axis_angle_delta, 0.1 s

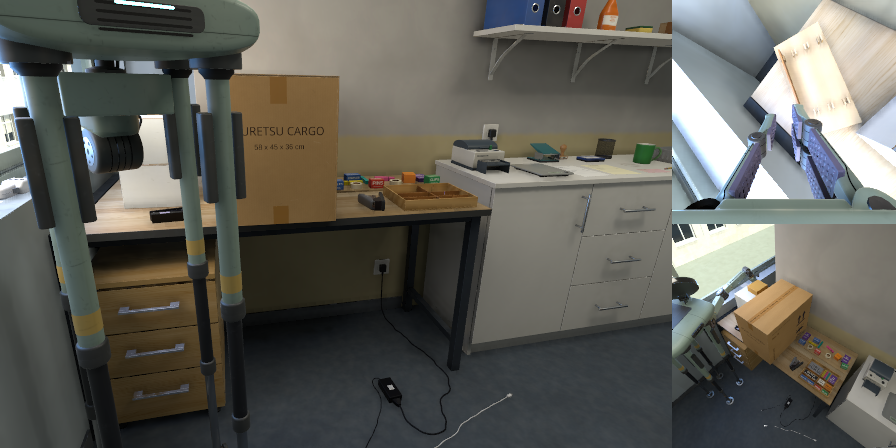R 1003 -164 943, 41 -28 -87, -89 -32 -32, 20. Base. Camera -917 170 1194, 76 -56 -33, -59 -81 2

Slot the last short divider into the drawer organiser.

position: -0.1 -0.1 -4.9; rotation: -0.40 0.62 0.67 10.7
